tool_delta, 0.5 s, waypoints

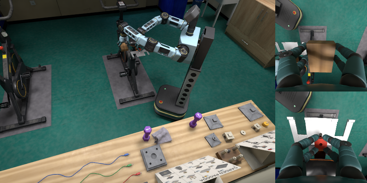R 70 1101 1474, -1 100 6, -93 1 -35, 8, tips 19 -13 131, 19 12 130, -19 13 130, -19 -14 130. L -89 976 1320, 0 100 0, -95 0 -31, 64, tips 19 40 131, 19 -40 131, -19 -40 131, -19 40 131. Base. Camera 1206, 3 78 62, 100 -4 0

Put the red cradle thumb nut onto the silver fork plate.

R509500517499500500492t500503499i501495499m501493497r501507498 L500500500500500500485t500483498i499527495m499527495r499474495 B500500500
